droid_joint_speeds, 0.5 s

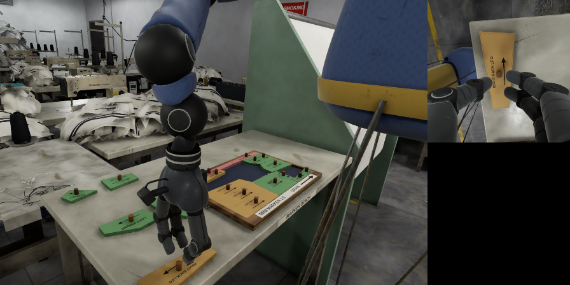R joints 81 -12 -120 113 -67 -19 -136, 349 213 60, 0 0 -100, 99 -17 0, 20, tips 0 -22 177, 15 21 178, -15 20 178. Torso joints 901. Base. Camera 47 505 427, 59 -73 -33, -76 -64 5

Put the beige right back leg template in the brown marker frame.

[-0.06, 0.00, -0.06, -0.06, 0.04, -0.04, -0.06, 0.93, 0.000, 0.012, -0.003, 0.000, -0.013, -0.003, 0.000, -0.009, -0.003, 0.000, 0.000, 0.000, 0.000]
